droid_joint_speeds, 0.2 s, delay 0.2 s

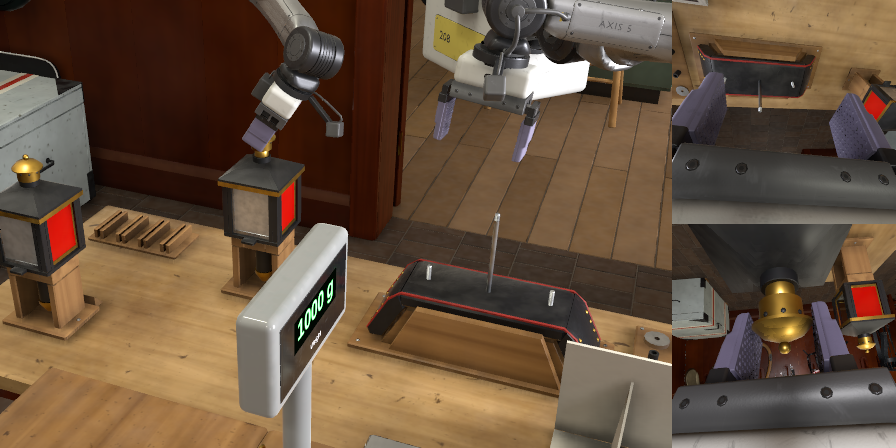R joints 101 4 -107 97 -106 93 -49, 515 25 1108, 42 -33 -85, 62 78 0, 47. L joints 0 100 15 120 102 -90 -109, 384 455 1243, 15 -1 -99, 63 -77 10, 94. Torso joints 431. Base. Camera 1036 1287 1681, -41 -77 -48, -89 46 2

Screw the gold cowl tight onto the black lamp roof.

[-0.03, -0.02, -0.02, -0.02, -0.02, 0.00, 0.05, 0.61, 0.01, -0.01, 0.00, 0.00, 0.00, -0.01, 0.00, 0.00, 0.000, 0.000, 0.000, 0.00]
